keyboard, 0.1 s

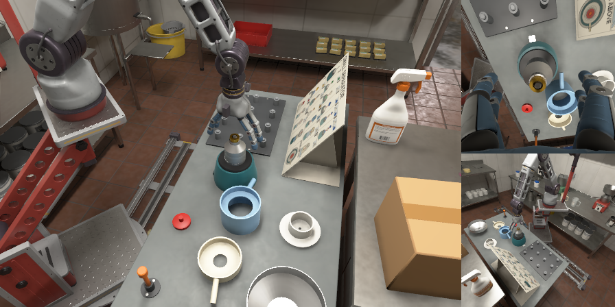R -5 647 722, 0 100 0, 88 -1 -47, 126, tips 19 -74 146, 18 74 146, -18 74 147, -18 -74 146. Base. Camera 1625, -2 71 70, 100 3 0

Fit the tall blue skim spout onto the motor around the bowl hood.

> r14 s1 q1
